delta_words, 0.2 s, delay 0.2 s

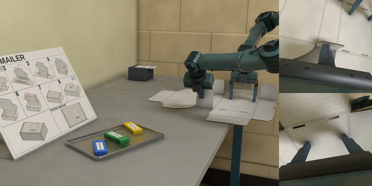R 465 402 1545, -1 100 0, 92 1 -40, 90. L 257 356 1416, 26 76 60, 92 0 -39, 0. Base. Camera 416, 0 24 97, 100 0 0

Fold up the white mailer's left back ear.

R down 8 tipaway 0 L right 23 down 25 away 46 tipaway 0 B500500500
